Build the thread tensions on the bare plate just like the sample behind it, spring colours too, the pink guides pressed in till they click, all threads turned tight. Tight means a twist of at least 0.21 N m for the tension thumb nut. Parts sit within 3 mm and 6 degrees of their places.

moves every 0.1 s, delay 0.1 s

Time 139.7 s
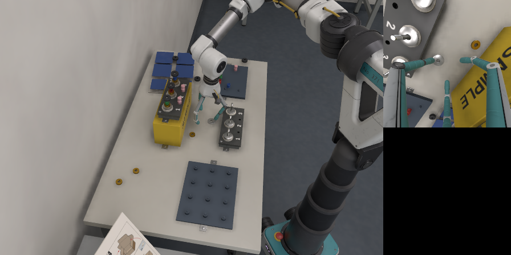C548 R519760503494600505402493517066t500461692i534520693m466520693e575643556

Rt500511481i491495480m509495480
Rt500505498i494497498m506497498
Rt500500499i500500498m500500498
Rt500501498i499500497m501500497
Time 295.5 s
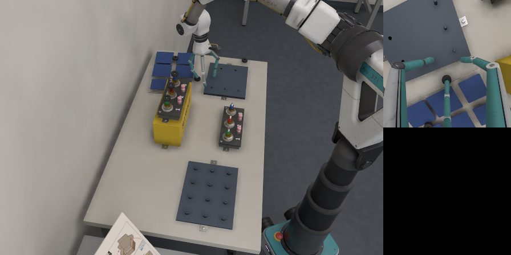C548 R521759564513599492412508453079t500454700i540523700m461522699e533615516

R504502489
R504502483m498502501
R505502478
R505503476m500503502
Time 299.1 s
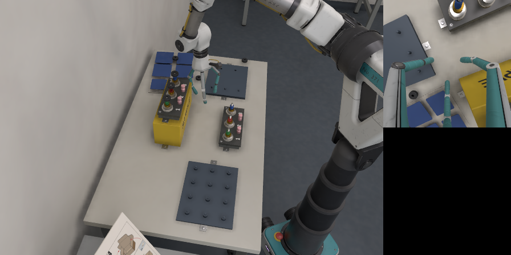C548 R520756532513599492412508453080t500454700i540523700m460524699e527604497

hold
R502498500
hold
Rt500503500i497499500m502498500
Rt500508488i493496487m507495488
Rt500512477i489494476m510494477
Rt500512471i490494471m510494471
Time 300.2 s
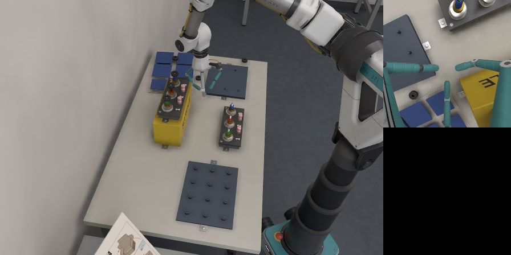C548 R520756533513599492412508453044t500471672i525514672m476514672e527604497

Rt500500496i500500496m499500496
Rt500501500i500501500m500500499
R500500499t500502500i500500501m501499500
R497505502502496504500
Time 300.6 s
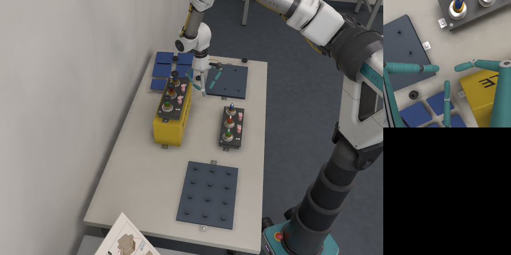C548 R520756533513599492412508453035t500476667i521512667m479512667e527604497

R492512504504492508500
R489518506506489511500
R489520507506488512500
R492514505505491509500
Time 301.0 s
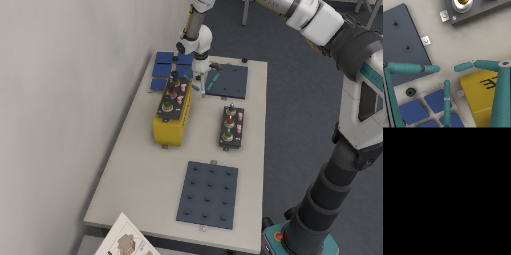C548 R517761534506600497416503446036t500476667i521512668m479512667e527606500

R496507503
hold
hold
R501499499
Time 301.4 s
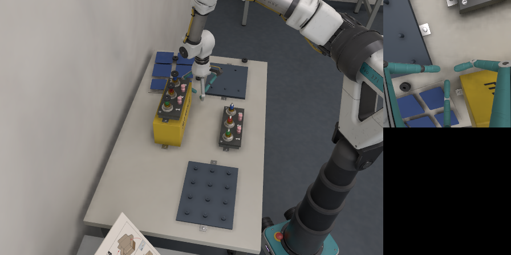C548 R514764536500600500419500441036t500476667i521512668m479512667e528607502

hold
R501495507500504500500t500501500i499500500
R500488521500512500500
R500481538500522500500
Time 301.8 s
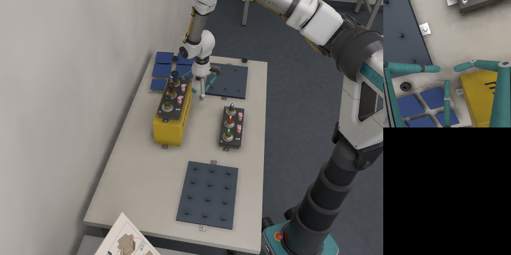C548 R514763538500600500417500444035t500477667i521512668m479512667e528607502

R499477554500531500500
R499480565500537500500
R498489571500541500500
R499501565500538500500
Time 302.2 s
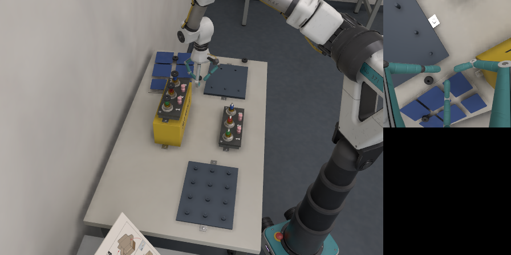C548 R514757556500600500402500478035t500477667i520512668m479512667e530608508

R500511553500530500500
R501514535500520501500
hold
R501503507501505501500
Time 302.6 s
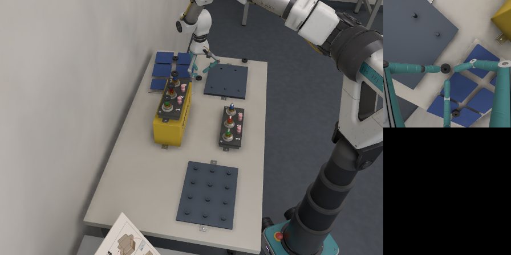C548 R513761571500600499400500507035t500477667i520512668m479512667e531618515

hold
R501498499
hold
R502500499
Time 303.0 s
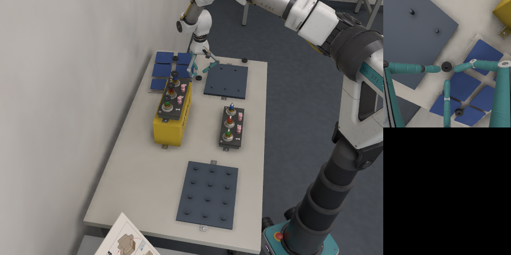C548 R513761571500600500400500508035t500477667i520512668m479512667e531618514

R501506498
R501512498e503515511
R501517498e506516516
R501517499e509514520
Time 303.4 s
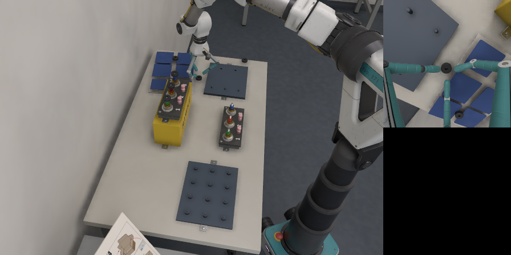C548 R513765571500600500400500508035t500477667i520512668m479512667e531620516

R502515500e508514518
R501511499e507513516
R501507499e505510511
Re503509508
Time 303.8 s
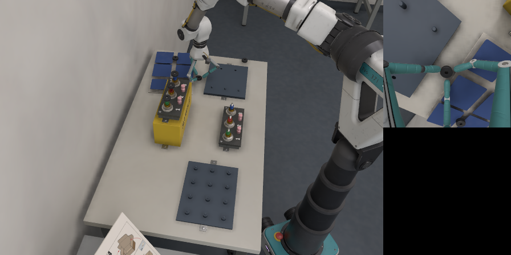C548 R513769571500600500400500508035t500477667i520512668m479512667e533622520

hold
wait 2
R502498499t500502500i498498500m502499500
Rt500505500i496497500m504498500
Ri496497500m504498500
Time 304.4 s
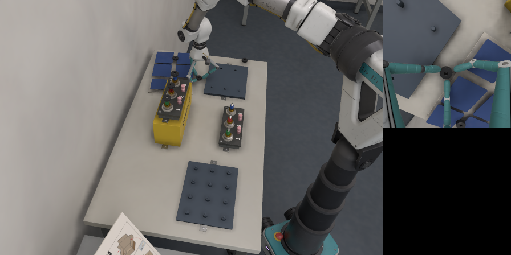C548 R513770571500600500400500508032t500478667i519511668m480511667e534622521

Rt500505500i496498500m504498500
Rt500505500i496498500m504498500
Rt500501500i499500500m501500500
Rt500502499i496498498m503498498
Rt500503497i495497496m505496496
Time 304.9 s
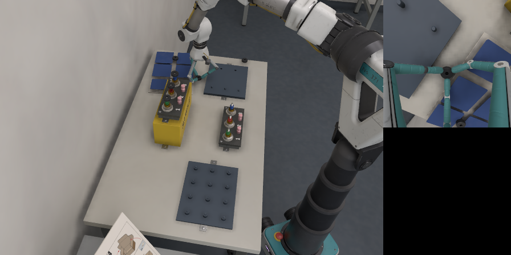C548 R513769571500600500400500507024t500483668i516509668m483510668e534622521

R501498499i495497497
R502493499t500503498m505497497e498504499
R502485499m506497497e497498495
R502472499t500504499i494497498m507497498e498488493
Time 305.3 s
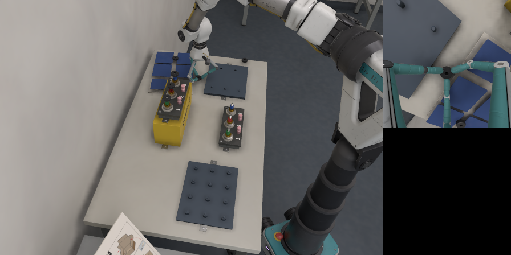C548 R513769571500600500400500508022t500483666i515508667m484509667e533621520

R502460498t500505498i494497497m507497497e500478491
R503448497499502500500i493496497m508496497e504467490
R506441497499505500500
R508437496500507500500
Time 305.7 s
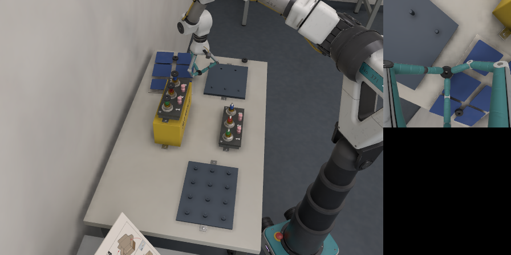C548 R513757571500600500400500508022t500483667i515508667m484509667e534610516

R509438496500508500500
R509446495500507499500
R507457497500506499500
R505473498
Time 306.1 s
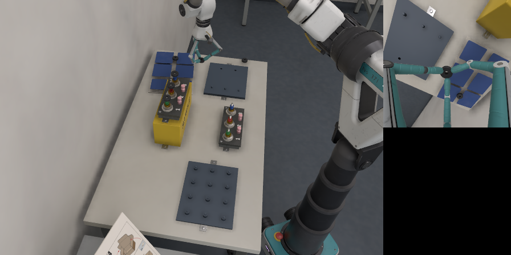C548 R516737569500600500401500517022t500483667i515508667m485509667e537597510

R503486499i492497496
hold
hold
hold
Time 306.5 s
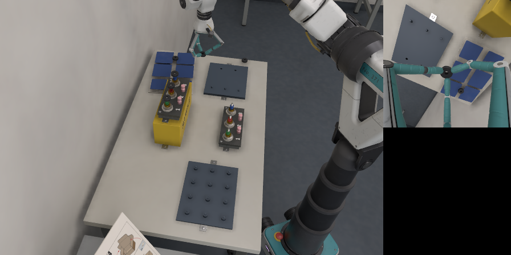C548 R516734569500600500402500519022t500483667i515508667m485509667e537595509

Re497507502
Re492511496
Re486516490
Re482521486
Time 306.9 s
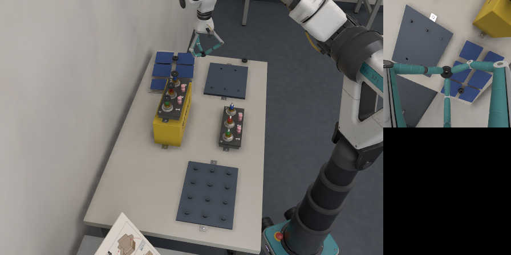C548 R517734569500600500402500519022t500483667i515508667m485509667e535596507

R499497500500500502500e486517490
R494493505501501509500e502502506
R490489510503502516500e518487521
R489487514504504520500e529478531
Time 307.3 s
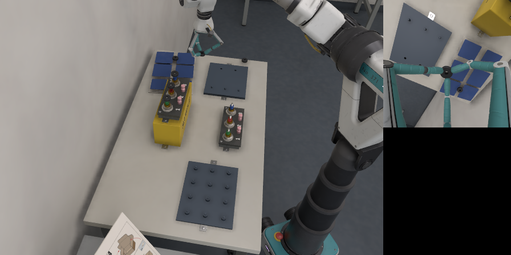C548 R514733571494600501402493519022t500483667i515508667m484509667e534597505

R490486515505505521500
R492487515505505519500
R494488514506506518500
R498490513506506516500
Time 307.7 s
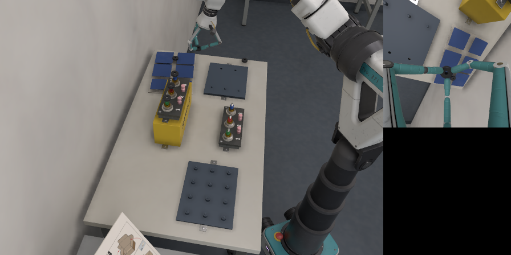C548 R509728577470595509408469524022t500483667i515508667m484509667e546588515

R501492511506508515500
R503494509506508513500i492497496m507495495
R505496507506508512500
R508498505505508510500
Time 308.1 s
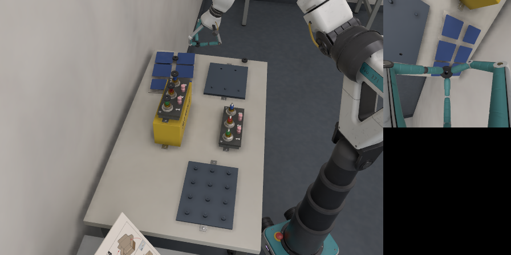C548 R508726581459590517415456529022t500483667i515508667m484509667e560583525

R510500502505509508500
R512503499504509506500
R514506494503509504500
R515508490502508503500
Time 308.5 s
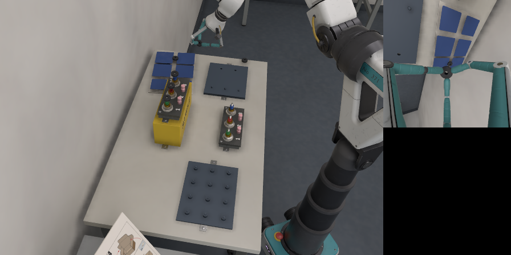C548 R511727582455585525422448534022t500483667i515508667m484509667e576583537

R516510486502508501500
R516512482501507500500
R516513478501506498500
R516514473499505496500
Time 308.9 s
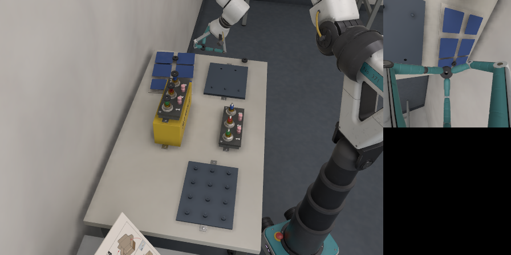C548 R516731577456585530425447540022t500483667i515508667m484509667e587588545

R517513470499505495500
R516513466498504494500
R517514462497503493500
R517513458496501492500
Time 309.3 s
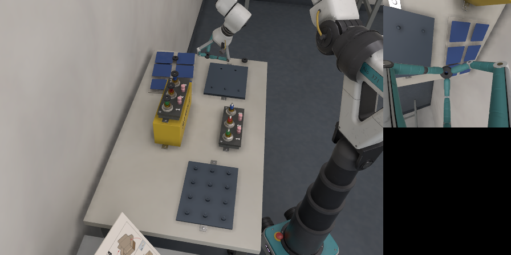C548 R521736568463588530424452544022t500483667i515508667m484509667e587590546

R517512454495499491500
R516509451495497490500
R517508448494496490500
R517505446494495489500
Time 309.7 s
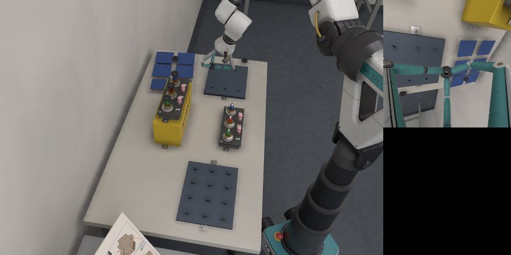C548 R527740551473593524418464545022t500483667i515508667m484509667e582589544

R517503444493493489500
R518500443493491489500e481494487
R518497442492489489500e485494488
R519494441492488489500
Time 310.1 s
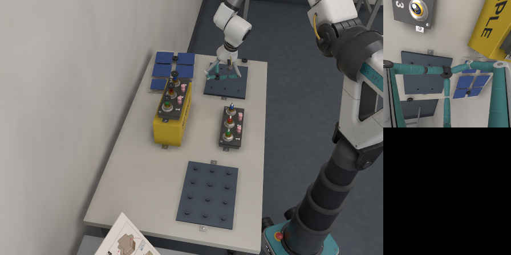C548 R532740535481597516411476540022t500483667i515508667m484509667e576587540

R520490442492486488500
R521487441493484488500
R522484443493483488500
R523481445493481489500
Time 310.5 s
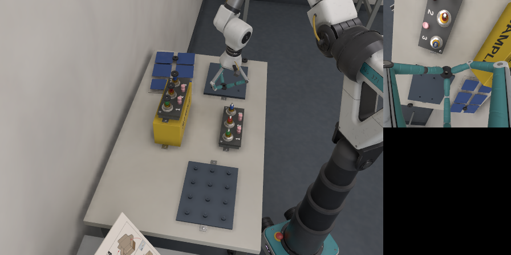C548 R538737516492599507404491526022t500483667i515508667m484509667e574584537

R522481452493482490500
R517486467
R510492482497493497500
hold
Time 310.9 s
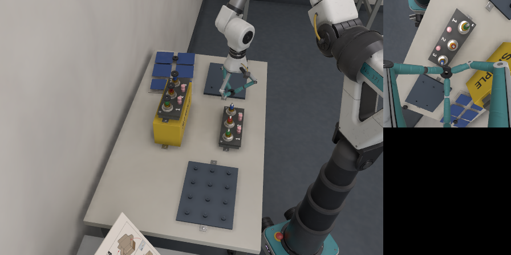C548 R544732504500600500401500511022t500483667i515508667m484509667e577584538

hold
hold
hold
Re506508509
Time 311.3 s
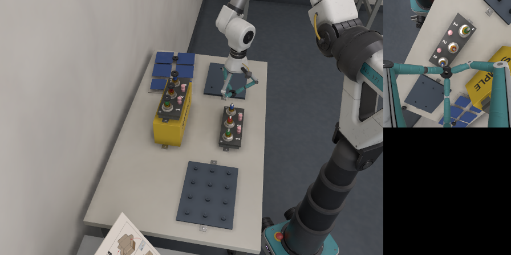C548 R544732503500600500400500510022t500483667i515508667m484509667e577584538

Re513517518
Rm508496496e520525526
Re523530529
Re523532528
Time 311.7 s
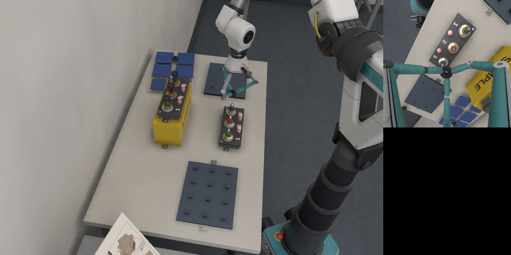C548 R544732503500600500400500510022t500483667i515508667m484509667e582590544

R501499499e522533526
Re520533523
Re519532521
Re518531519
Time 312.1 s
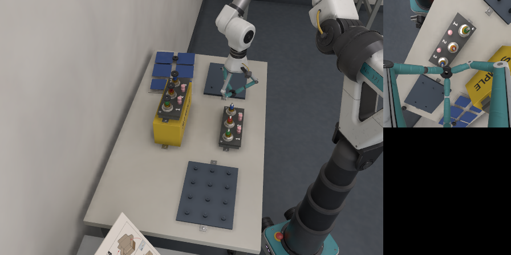C548 R544732503500600500400500510022t500483667i515508667m484509667e589600552

Re517530517
Re516529515
Re515529513
Re514527511
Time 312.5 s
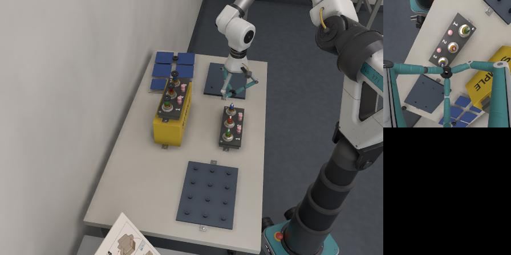C548 R544732503500600500400500510022t500483667i515508667m484509667e594609557

Re513527510
Re513526509
Re512525508
Re512525507
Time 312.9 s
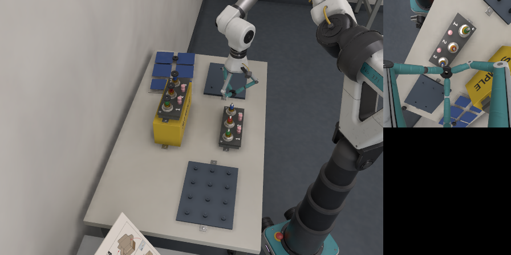C548 R544732503500600500400500510022t500483667i515508667m484509667e598618560

Re511523506
hold
hold
hold
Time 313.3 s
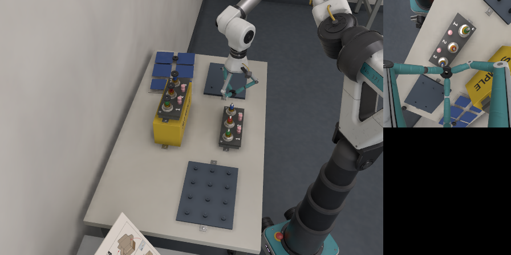C548 R544732503500600500400500510022t500483667i515508667m484509667e601623562

hold
hold
R499501486500489500500
R497504471500476500500
R495510454500461500500
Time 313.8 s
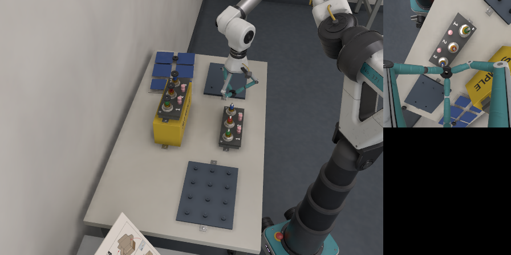C548 R544733500500600500400500501022t500483667i515508667m484509667e598625562

R493514443500451500500
R494520438501447500500
R494523438500447500500
R496527448500456500500
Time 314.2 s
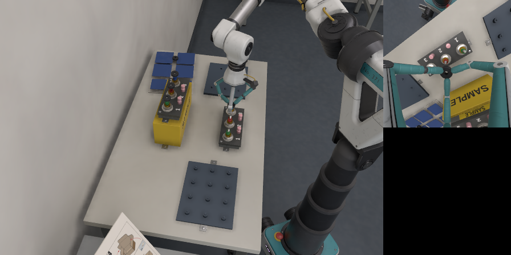C548 R542738485500600500411500455022t500483667i515508667m484509667e578638558

R497527462500468500500t500504498i492496495m508497496
R499520478500481501500
hold
hold
